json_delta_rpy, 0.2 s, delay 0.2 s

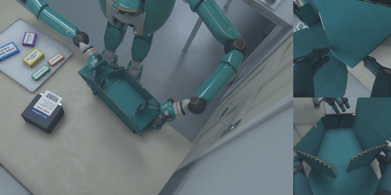R 451 69 891, 45 83 -34, 88 -47 3, 126, tips 0 -93 134, 12 92 135, -12 86 139. L 569 263 936, 33 -74 -58, 32 67 -67, 73, tips 0 53 145, 12 -37 147, -12 -37 147. Base. Camera 992 248 1963, -45 0 -89, -34 93 17

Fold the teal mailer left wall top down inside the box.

{"left": {"position": {"x": -0.1, "y": -0.9, "z": -2.6}, "rotation": {"roll": 0.9, "pitch": -0.7, "yaw": 0.1}, "grip": 0.19, "thumb": {"thumb_x": 0.0, "thumb_y": -9.8, "thumb_z": -2.8}, "index": {"index_x": 0.0, "index_y": 11.5, "index_z": -1.8}, "middle": {"middle_x": 0.0, "middle_y": 10.6, "middle_z": -1.8}}}
